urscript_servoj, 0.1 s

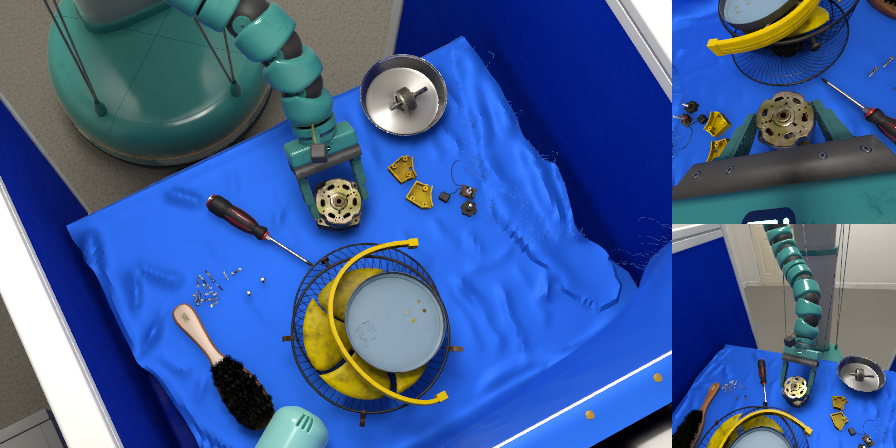R joints -31 12 -3 9 -46 -14 -117, 719 95 67, 72 -5 -70, -8 -100 0, 76. Torso joints 861. Camera 1124 -160 1638, -23 14 -96, 46 89 2
servoj([-0.5383, 0.2067, -0.0459, 0.1653, -0.8091, -0.2516, -2.0401])
rq_move(79)
set_torso([0.861])

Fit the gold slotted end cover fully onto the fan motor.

servoj([-0.6049, 0.2029, -0.0177, 0.1577, -0.8860, -0.2388, -1.9143])
rq_move(102)
